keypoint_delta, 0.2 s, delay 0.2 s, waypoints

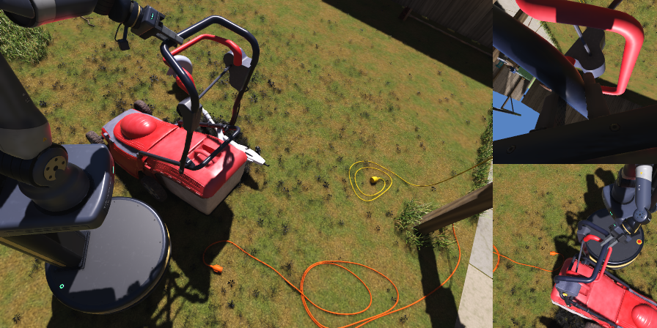R -145 528 758, 78 59 20, -60 64 47, 23. Camera 1715, 12 84 52, 99 -14 0

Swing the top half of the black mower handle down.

R510499490497505502502499498
